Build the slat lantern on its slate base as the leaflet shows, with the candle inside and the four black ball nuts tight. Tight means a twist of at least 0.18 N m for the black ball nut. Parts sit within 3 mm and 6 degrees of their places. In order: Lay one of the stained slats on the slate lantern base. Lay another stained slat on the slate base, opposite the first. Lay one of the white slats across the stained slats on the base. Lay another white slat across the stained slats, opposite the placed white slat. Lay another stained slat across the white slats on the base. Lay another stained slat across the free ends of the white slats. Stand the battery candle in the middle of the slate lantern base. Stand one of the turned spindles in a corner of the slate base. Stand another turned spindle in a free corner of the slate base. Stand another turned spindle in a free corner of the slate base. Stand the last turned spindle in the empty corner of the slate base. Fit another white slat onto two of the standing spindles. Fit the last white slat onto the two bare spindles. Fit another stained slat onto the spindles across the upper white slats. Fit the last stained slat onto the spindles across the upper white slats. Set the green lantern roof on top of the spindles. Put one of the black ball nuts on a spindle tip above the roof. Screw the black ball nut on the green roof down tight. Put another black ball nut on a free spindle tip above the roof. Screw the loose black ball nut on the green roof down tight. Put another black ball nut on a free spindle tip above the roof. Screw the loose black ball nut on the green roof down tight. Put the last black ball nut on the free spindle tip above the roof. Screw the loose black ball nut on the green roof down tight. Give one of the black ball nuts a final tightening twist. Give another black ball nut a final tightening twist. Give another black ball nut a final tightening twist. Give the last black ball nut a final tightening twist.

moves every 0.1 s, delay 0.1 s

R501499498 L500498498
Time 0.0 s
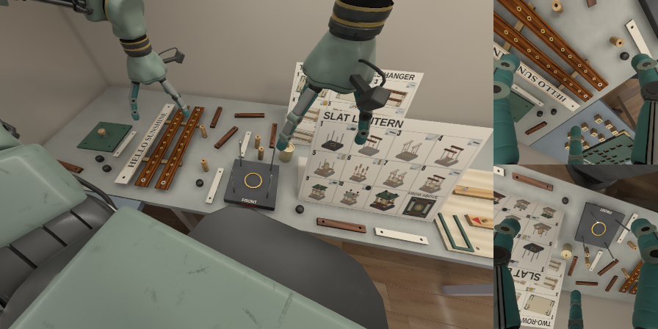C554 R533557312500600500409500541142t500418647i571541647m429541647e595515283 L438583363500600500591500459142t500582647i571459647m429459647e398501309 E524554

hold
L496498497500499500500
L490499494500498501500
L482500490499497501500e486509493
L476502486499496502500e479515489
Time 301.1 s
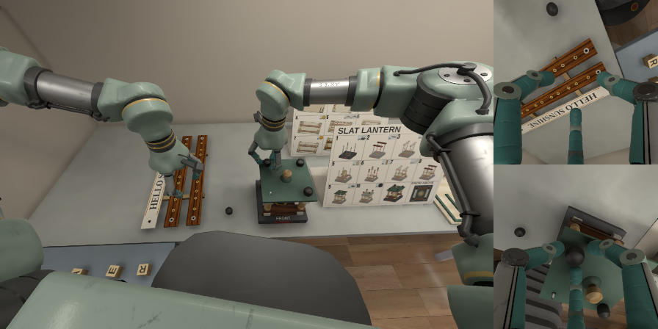C551 R518611342500600500599500512035t500474646i522513647m478513646e580536310 L455606319500600500504500400062t500539647i534481647m466481646e390523304 E508550

R501499499500427500500
R501499499500427500500
R501499499499427500500
R501499498499429500500
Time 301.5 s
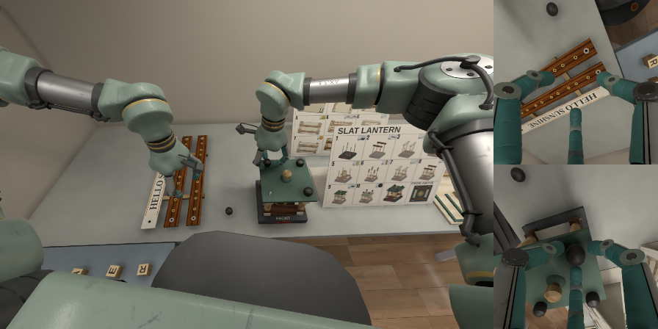C551 R518611342501600500555499584035t500475646i522513647m478513646e579534310 L455606319500600499504499400062t500539647i534481647m466481646e391523305 E508550

R501499498499435500500
R501498498500445500500
R501499499500464500500
hold
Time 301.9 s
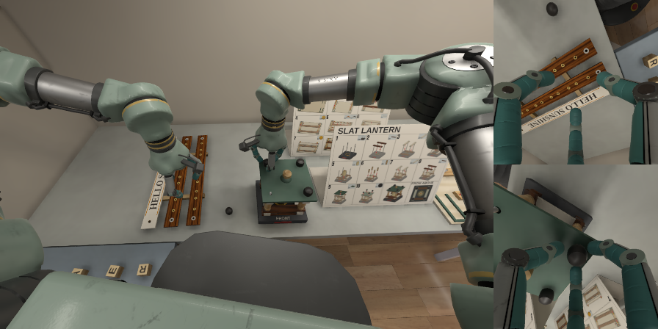C551 R518611342501600500483500599035t500475646i522513647m478513646e578531310 L455606319500600500504500400062t500539647i534481647m466481646e391523305 E508550

hold
hold
hold
Rt500508500i495497499m506496500
R500498498500501500500t500510500m509494500
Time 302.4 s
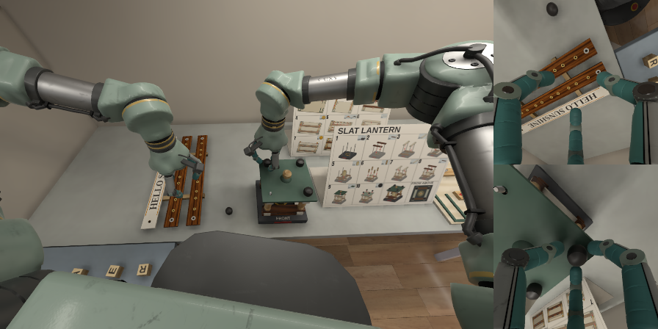C551 R518611342501600500474500597035t500475646i522513647m478513646e578531310 L455606319500600500504500400062t500539647i534481647m466481646e391523305 E508550

Rt500504500i495497500
R501498498500503500500t500504500i501500500m504498500
R501499499500511501500t500503499i498498499m502499499
R501499499500522501500t500508497i492495496m507496496
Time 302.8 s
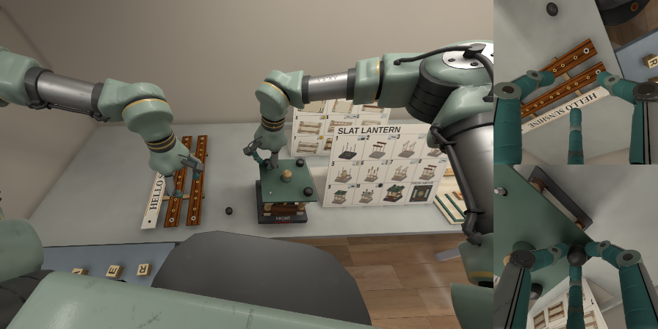C551 R518611342501600500477500597024t500481647i520511647m484509647e578531310 L455606319500600500504500400062t500539647i534481647m466481646e391523305 E508550

R501499499501540500500t500509496i488493494m510494494
R501499499501556500500i488495495
R501498499501566500500
R501498499500569500500t500509496i488495495m509494495
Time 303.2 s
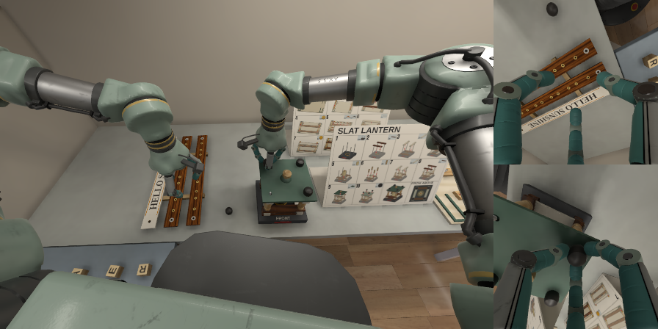C551 R518611342500600500526500597021t500482646i519510646m485509646e578533310 L455606319500600500504500400062t500539647i534481647m466481646e391523305 E508550

R501498499500570500500t500511495i486494494m511493494
R502498500501571500500t500512494i485494493m512492493e501512502
R502498500501571500500m513492493
R502498499501571500500
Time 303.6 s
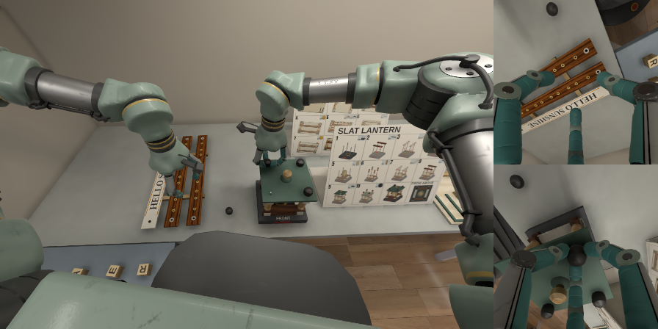C551 R518611342500600500589500545021t500482646i518510646m485508646e580537311 L455606319500600500504500400062t500539647i534481647m466481646e391523305 E508550

R503498499501571500500
R503498499500571499500
R503498499500571499500
R503498499500571500500
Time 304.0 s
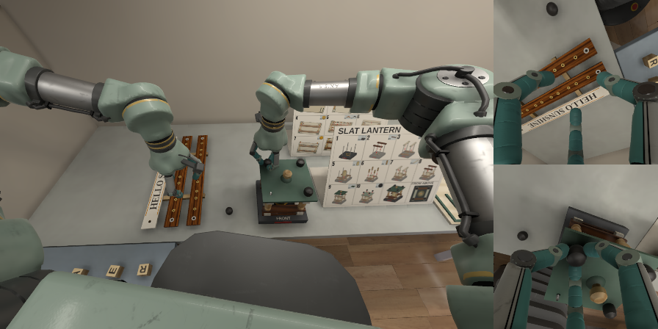C551 R518611342500600500593500463021t500482646i517509646m484508646e580540311 L455607319500600499504499400062t500539647i534481647m466481646e391523305 E508550

R503498499501571500500e502517501
R503498499501571500500
R503498498500571499500
R503498498500571499500
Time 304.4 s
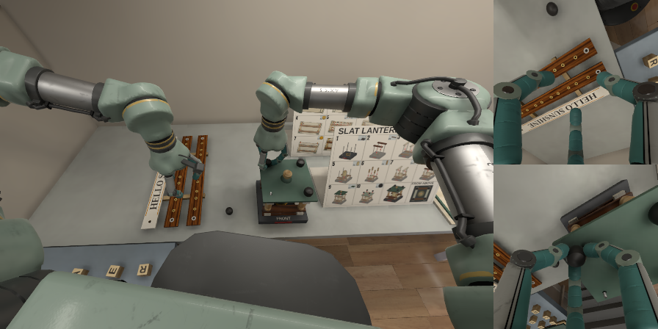C551 R518611342500600500533500406021t500482646i517510646m484507646e582546311 L455607319500600499504499400062t500539647i534481647m466481646e391523305 E508550

R503498498500571500500i488493494m515494493
R503498498500571500500
R503498497500571500500
R503498497500571499500
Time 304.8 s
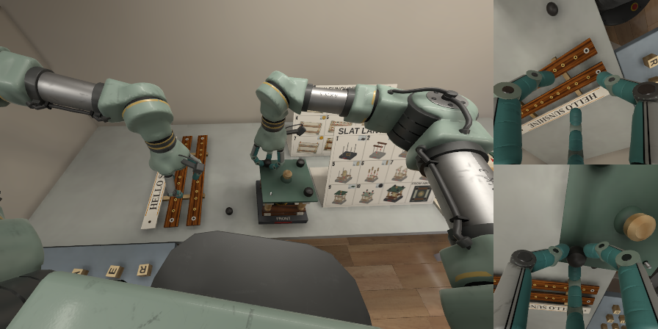C551 R518611342500600500451500413021t500482646i517510646m483508646e582551311 L455607319500600499504499400062t500539647i534481647m466481646e391523304 E508550

R502498497500571499500
R502499497500570500500
R502499497500570500500e498522499
R502499497500569500500
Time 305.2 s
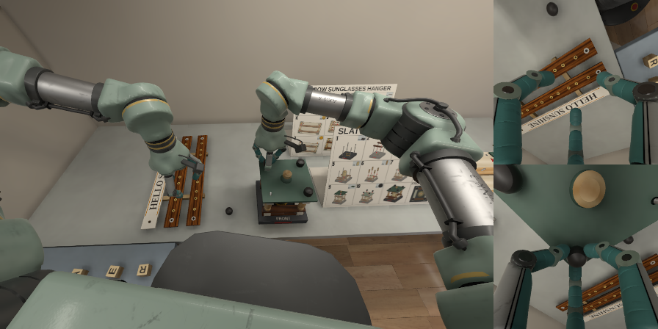C551 R518612342500600500402500479021t500483646i517511646m484509646e582557310 L455607319500600499504499400062t500539647i534481647m466481646e391523304 E508550

R501498497500563500500
R501498497500554500500i487491493m515492492
R501498497500535500500
R501498498
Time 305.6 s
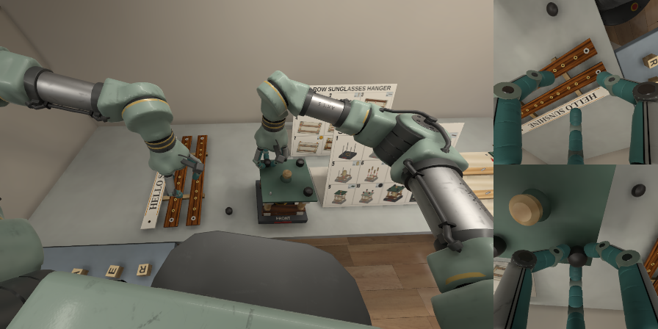C551 R518611342500600500413500549021t500483646i518511646m484509646e581562310 L455606319500600500504500400062t500539647i534481647m466481646e391523304 E508550

hold
hold
hold
R500498498500496500500t500505498i493496497m507496497
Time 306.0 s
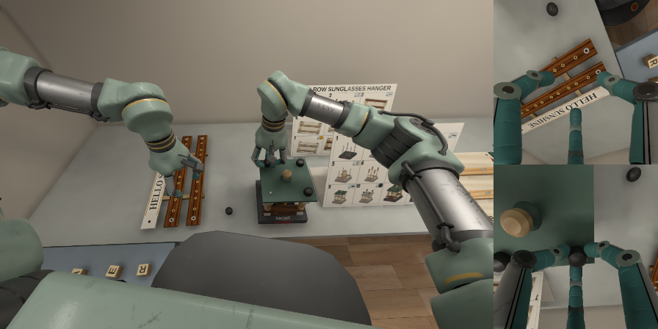C551 R518611342500600500418500557021t500483646i518510646m484509646e581562310 L455606319500600500504500400062t500539647i534481647m466481646e391523304 E508550

R500497499500488500500t500499500i499500500m501500500
R500497499500468500500t500498500i501501500m499501500
R500497499500448500500t500498500i503501500m498502500
R501498499500434500500t500497500i504501500m497502500
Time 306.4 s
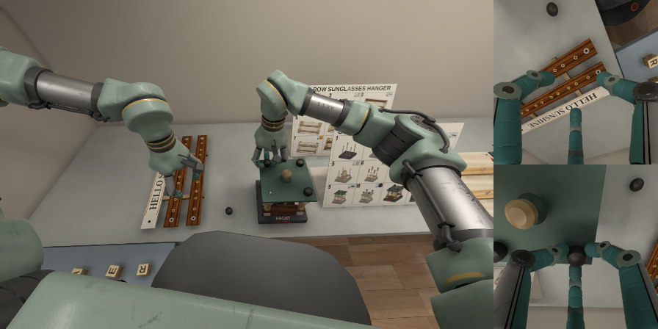C551 R518611342500600500404500528025t500480646i519512646m482510647e581559311 L455606319500600500504500400062t500539647i534481647m466481646e390523304 E508550

R501499499500429500500t500495500i505502500m496503500
R501499499500428500500t500495500i502501500m496503500
R501499499499428500500t500496500m497502500
R501498498499428500500
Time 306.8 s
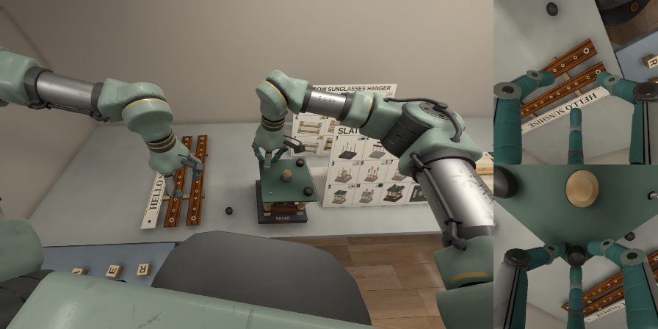C551 R518611342500600500416500446034t500475646i522513646m478513647e581552311 L455606319500600500504500400062t500539647i534481647m466481646e390523305 E508550

R501498498500428500500e500487500
R501498498500428500500
R501499498500428500500
R501499499500428500500
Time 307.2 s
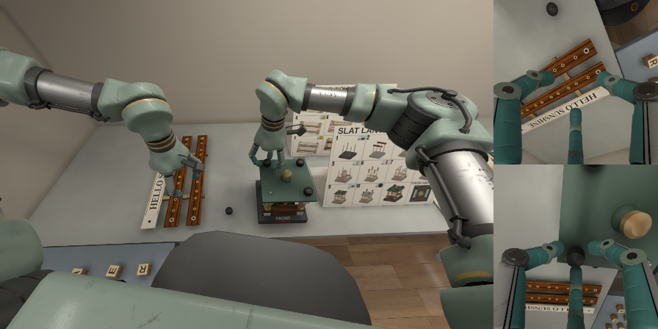C551 R518611342501600500487500401035t500474646i522513646m477513647e581547311 L455606319500600500504500400062t500539647i534481647m466481646e390523305 E508550

R501499499499428500500
R501498499499428500500
R501498499499428501500
R501498499500427501500
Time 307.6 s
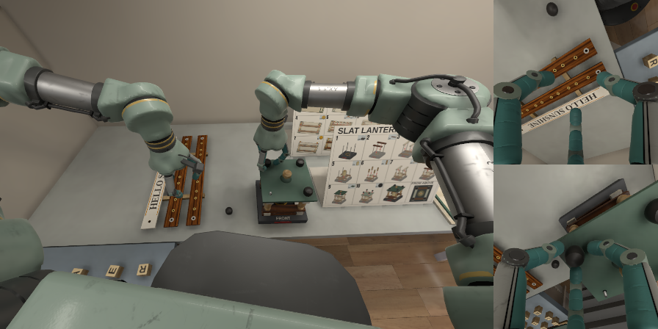C551 R518611342501600500559499419035t500474646i522513646m477513647e580543311 L455606319500600500504500400062t500539647i534481647m466481646e390523305 E508550

R501499499500427501500
R501499499500428500500
R501499498500428500500
R501498499500428500500
